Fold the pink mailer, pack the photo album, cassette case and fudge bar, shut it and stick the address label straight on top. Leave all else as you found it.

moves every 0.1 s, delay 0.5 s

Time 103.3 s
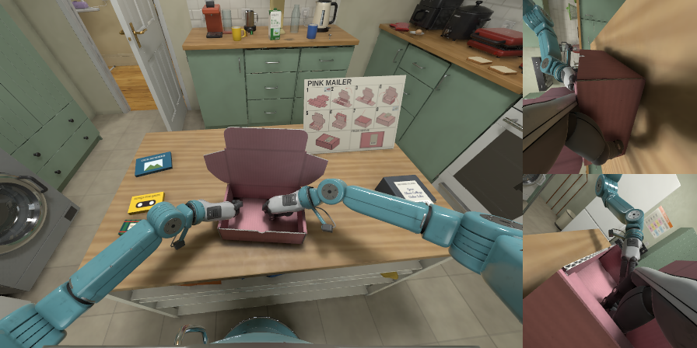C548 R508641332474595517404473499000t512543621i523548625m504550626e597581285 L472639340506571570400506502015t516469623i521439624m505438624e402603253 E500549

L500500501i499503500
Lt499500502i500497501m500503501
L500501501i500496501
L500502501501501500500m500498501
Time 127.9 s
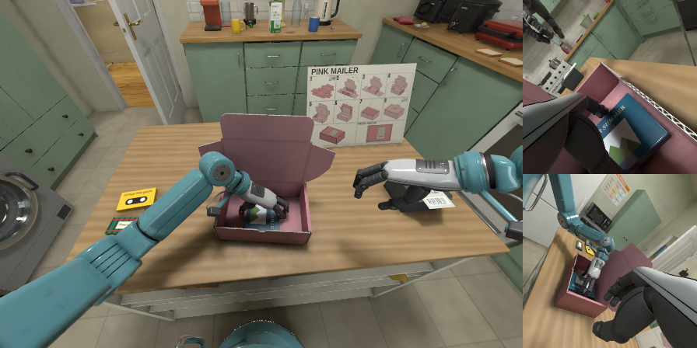C548 R558585311478597512415475547039t515520624i521573626m504573625e635541240 L501629327501600508400501507096t515518620i521390622m504388622e426597280 E500549

Li500496497
hold
L500489499i501496497
L500469496i501496497
L498453495i501496497
L496449495500499500500i500496497
L487454496500498500500t500499500i500494497m500501500
L473464497500497500500
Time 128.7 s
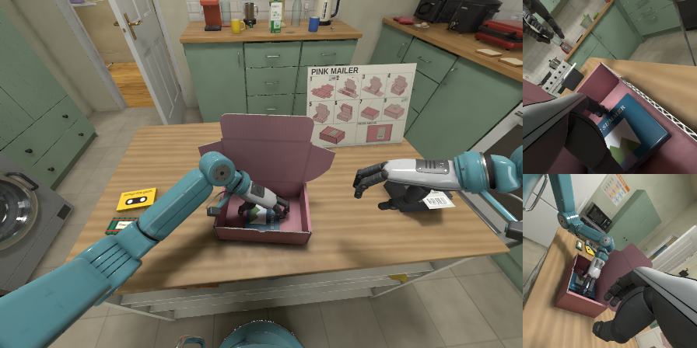C548 R558585311478597512415475547039t515520624i521573626m504573625e635541240 L501629327501600508400501507096t515520619i521390623m504386621e426597280 E500549

L460477498499495500500t500498501i500497498m500502501
L452489500499494500500
L449497501499494500500t500498501i500501499m500502501e466500482
L448500502500494500500m500501501e467500479
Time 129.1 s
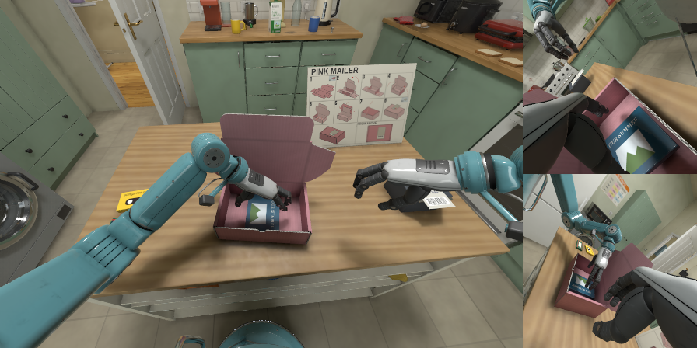C548 R558585311478597512415474547039t515520624i521573626m504573625e635541240 L500612325502600509400501506096t515520619i521390623m504386621e425593285 E500549

L448500502500493501500t500498501i500499499m500502501
L448500502500493501500m500501501
L449500502499493500500i500499499
L449501502500492500500t500499501i501498499m500501501
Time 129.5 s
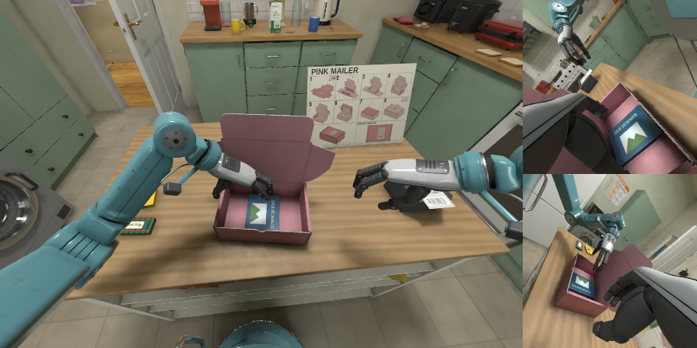C548 R558585311478597512415474547039t515520624i521573626m504573625e635541240 L485601324501600509400501499096t515518620i521390622m504388622e414590284 E500549

L451502503500489501500t500498501m500502501
L454503505500486501500
L461504506500483500500i500497499m500502501
L468506506500481500500e489500480
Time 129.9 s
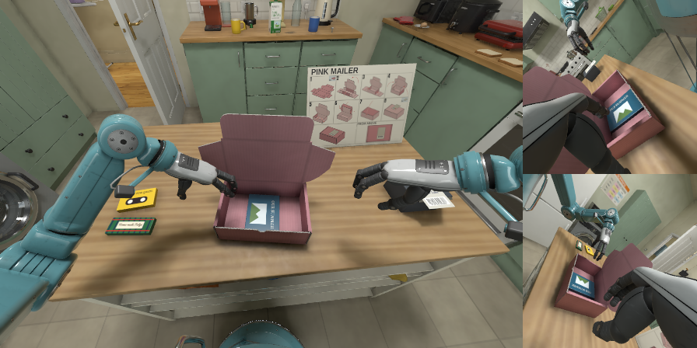C548 R558585311478597512415474547039t515520624i521573626m504573625e635541240 L463601325500600509401501489096t515516621i521394624m504390623e400589274 E500549

L474507506500480501500t500499501
L478507507500480501500
L481506507500480500500m500501500
L482506506500480500500
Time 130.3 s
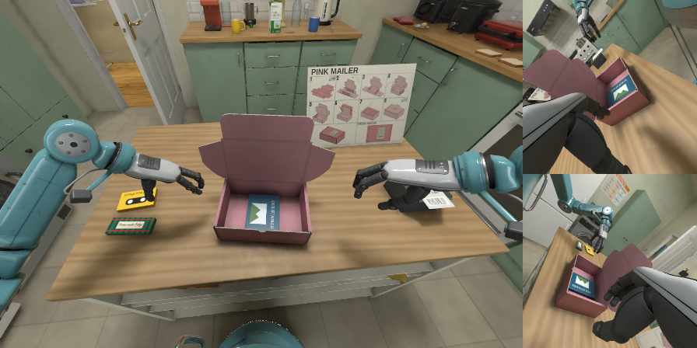C548 R558585311478597512415474547039t515520624i521573626m504573625e635541240 L442602327499600509403501474096t515514622i521396625m504391624e388586264 E500549

L483506506500480500500
L483507506500481501500
L483507507500481501500t500499500i500501500
L483507507500480500500
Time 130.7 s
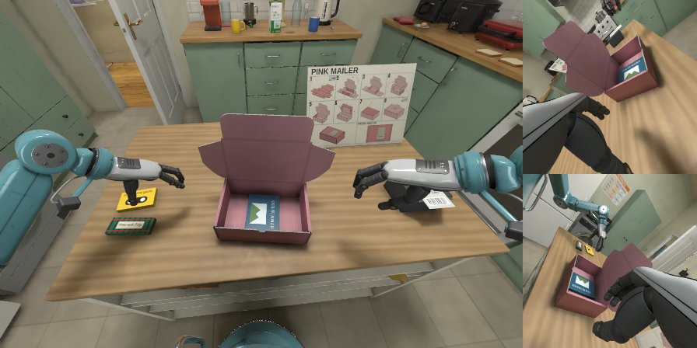C548 R558585311478597512415474547039t515520624i521573626m504573625e635541240 L430604329496600508415501448096t515513623i521394624m504393625e384586256 E500549

L483506507501480500500t500498500i500501500
L483506506501480500500t500500501i500498499m500501500e506508495
L484506506500480501500
L484507506500480501500
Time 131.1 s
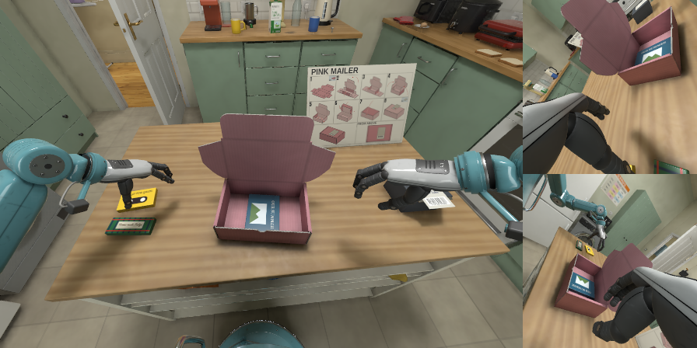C548 R558585311478597512415474547039t515520624i521573626m504573625e635541240 L424607332495600506431501428096t515513623i521393624m504393625e383587252 E500549

L483507507500481500500i500496499m500501501
L483507507500481500500
L483506507500480501500
L483506506500480501500
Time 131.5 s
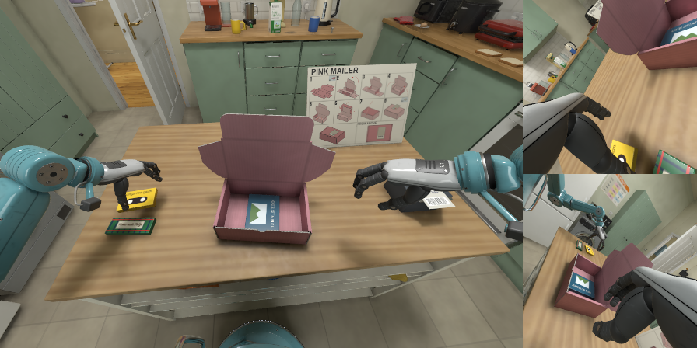C548 R558585311478597512415475547039t515520624i521573626m504573625e635541240 L415610335493600505457501410096t515511623i521399626m504393625e385589249 E500549

L483506506500480500500t500499501i500501501
L483507507501480500500t500494502i500505502m500502500
L487506505500485501500t500498501i500501501m500501500
L494502503500493501500t500501500i500498500
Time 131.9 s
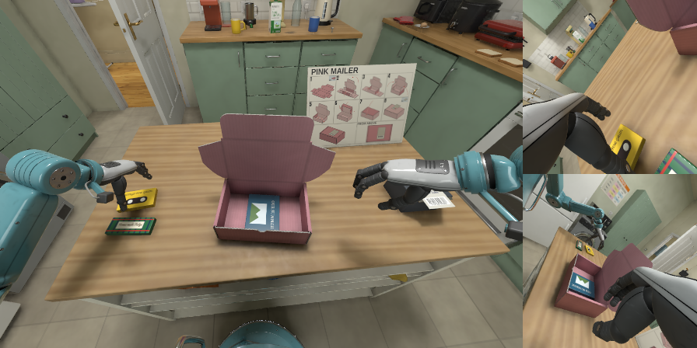C548 R558585311478597512415475547039t515520624i521573626m504573625e635541240 L409612337492600502481501402096t515511623i521398625m504394625e387592249 E500549

hold
L500500500
hold
L500503499
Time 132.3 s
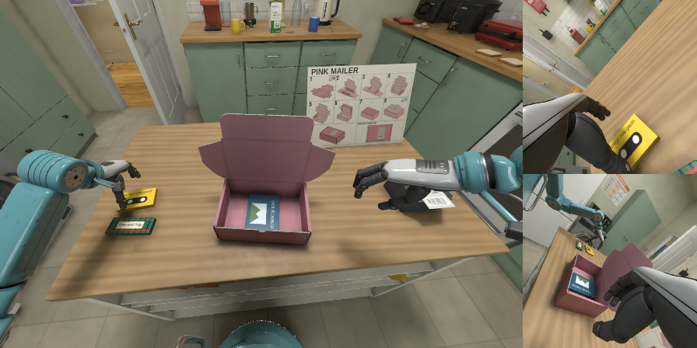C548 R558585311478597512415475547039t515520624i521573626m504573625e635541240 L401616340492600500514501401096t515510624i521398625m504395626e390594251 E500549

L500518499
L500532500
L500533500
L500524500
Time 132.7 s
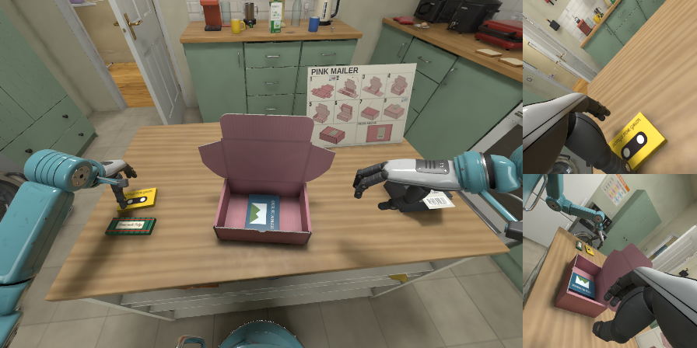C548 R558585311478597512415475547039t515520624i521573626m504573625e635541240 L399616341491600499521501402096t515510624i521397625m504396626e391595252 E500549

L500513500
hold
hold
L500500500t500496501i500504501m500502500
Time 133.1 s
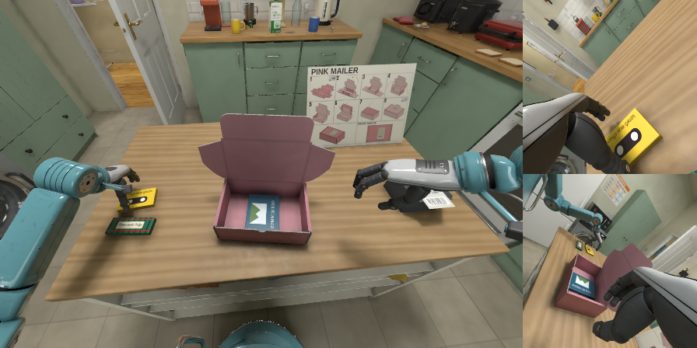C548 R558585311478597512415475547039t515520624i521573626m504573625e635541240 L399623341491600499520501402096t515511624i521396625m504396626e392597250 E500549

Lt500494502m500500499
Lt500488503i500507502m500502500
Lt500499500i501500500m499500500
Lt500495501i500503501m500503501
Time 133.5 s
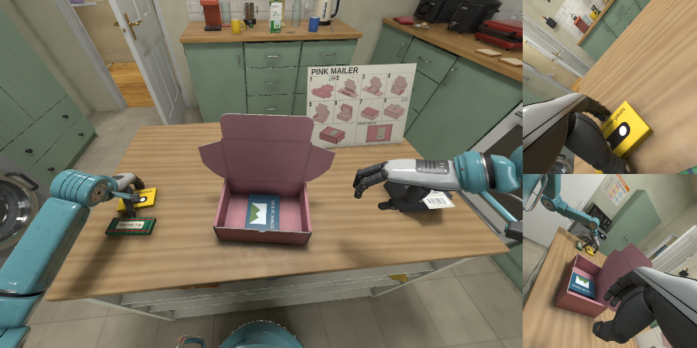C548 R558585311478597512415475547039t515520624i521573626m504573625e635541240 L399630341491600499520501402096t515511624i521396625m504396626e394598248 E500549

Lt500485502i500510502m500506501
Lt501471501i499519502m500511500
Lt501468499i499521501m500511500
Lt501473497i499516499m500508500
Lt502478497i499518499m500505500
